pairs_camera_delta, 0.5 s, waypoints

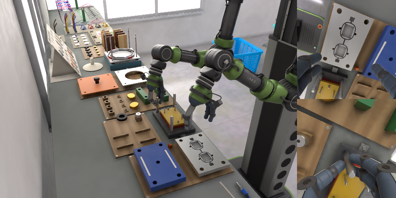R 39 13 1240, 11 81 58, 64 -51 58, 5, tips 0 -11 145, 12 13 146, -12 11 146. L 182 83 950, 3 85 52, -82 32 -47, 87, tips 0 53 145, 12 -51 147, -12 -51 147. Base. Camera 737, -3 -85 -52

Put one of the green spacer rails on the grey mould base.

R: position x=-2 y=-27 z=-16 grip=+31 thumb thumb_x=+0 thumb_y=-16 thumb_z=+0 index index_x=+0 index_y=+15 index_z=+0 middle middle_x=+0 middle_y=+16 middle_z=+0 | L: position x=+0 y=+0 z=+0 grip=+1 thumb thumb_x=+0 thumb_y=+0 thumb_z=+0 index index_x=+0 index_y=+0 index_z=+0 middle middle_x=+0 middle_y=-1 middle_z=+0 | base forward=+0 left=+0 turn_left=+0.0
